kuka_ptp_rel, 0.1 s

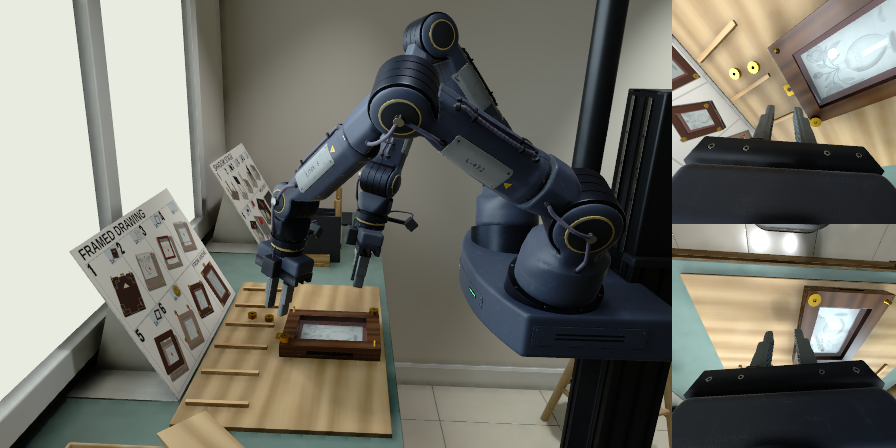R joints -33 45 -13 119 -41 16 54, 402 -52 98, 19 6 -98, -13 99 3, 30. L joints -4 58 15 86 -51 41 -79, 562 67 86, 18 -5 -98, -77 61 -17, 27. Torso joints 540. Base. Camera 422 1007 549, 3 -95 -30, -100 -3 2

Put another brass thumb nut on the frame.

R: PTP_REL {A1 2.75, A2 -1.12, A3 -0.25, A4 -0.18, A5 -3.39, A6 -0.64, A7 -5.28}
L: PTP_REL {A1 -1.96, A2 2.75, A3 -0.18, A4 -4.91, A5 2.79, A6 3.67, A7 4.24}
